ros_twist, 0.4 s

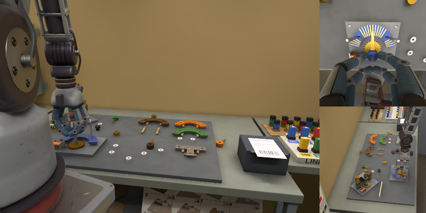R 576 214 88, -1 0 -100, 29 -96 0, 21, tips 18 -19 146, 18 18 147, -18 6 142, -18 -6 142. Base. Camera 84 -312 388, 87 38 -31, 40 -92 1

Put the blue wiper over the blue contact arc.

twist: {linear: {x: -0.001, y: 0.000, z: -0.087}, angular: {x: 0.00, y: 0.00, z: 0.00}}
gripper: {position: 0.006}
thumb: {thumb_x: 0.000, thumb_y: -0.007, thumb_z: 0.005}
index: {index_x: 0.000, index_y: 0.010, index_z: 0.007}
middle: {middle_x: 0.000, middle_y: 0.003, middle_z: 0.002}
ring: {ring_x: 0.000, ring_y: -0.003, ring_z: 0.002}
cmd_vel: {linear: {x: 0.000, y: 0.000}, angular: {z: 0.000}}
